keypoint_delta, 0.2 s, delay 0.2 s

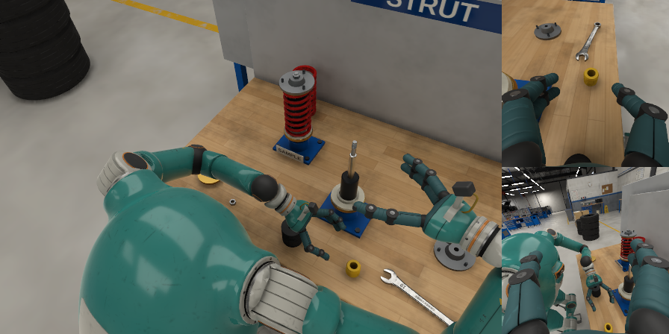R 176 589 420, -69 7 72, 72 12 68, 126, tips 0 -75 146, 12 74 147, -12 74 147. L 107 974 524, 72 57 -39, -49 3 -87, 79, tips 0 49 145, 12 -47 147, -12 -47 147. Base. Camera 1076, -9 77 63, 99 12 0

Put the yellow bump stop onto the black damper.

R500500500 L520527489486501494494505479t500500500i500500500m500500500
